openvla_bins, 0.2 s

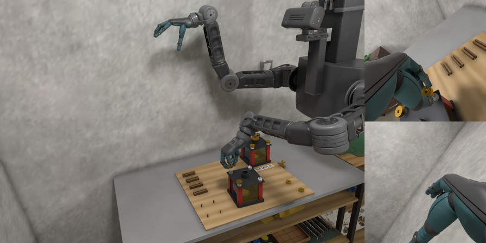R -64 -359 1156, -49 84 22, -84 -39 -38, 96, tips 15 -12 123, 21 106 124, 4 106 125, -13 107 122. L 218 197 1174, 10 92 39, 95 -20 25, 17, tips 15 -29 124, 23 -61 125, 6 -61 125, -10 -43 56. Base. Camera 830, -10 -91 -39

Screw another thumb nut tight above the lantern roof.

128 128 128 128 128 128 255 128 128 128 128 128 128 128 128 128 128 128 128 128 128 128 130 128 126 6 128 128 128 128 128 128 128 128 128 128 128 128 128 128 128
